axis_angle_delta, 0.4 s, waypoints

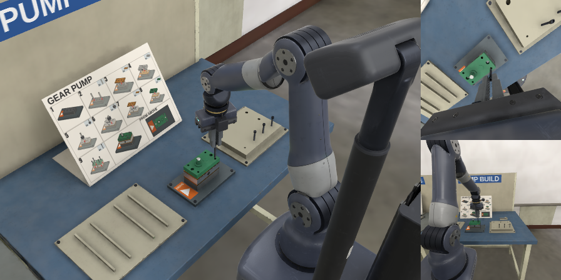R 439 -61 153, -1 0 -100, -36 -93 0, 8. Base. Camera -222 700 1081, 49 -55 -67, -74 -68 2

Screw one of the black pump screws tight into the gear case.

position: 0.0 -0.1 -0.4; rotation: -0.58 0.78 0.25 0.1; gripper: 0.0
base: 0.0 0.0 0.0
